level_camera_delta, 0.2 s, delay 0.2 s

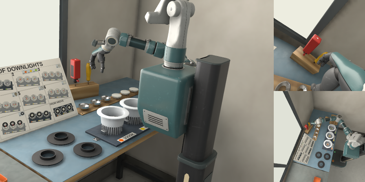R -171 477 1672, 2 100 4, -68 -1 73, 61, tips 15 9 124, 24 84 125, 7 85 125, -10 40 66, -21 39 60. Base. Camera 664, 3 33 94, 100 -9 0

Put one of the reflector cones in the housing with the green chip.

R554581488496495502501t500499500i500500500m500500500r500500499l499500499 B500500500
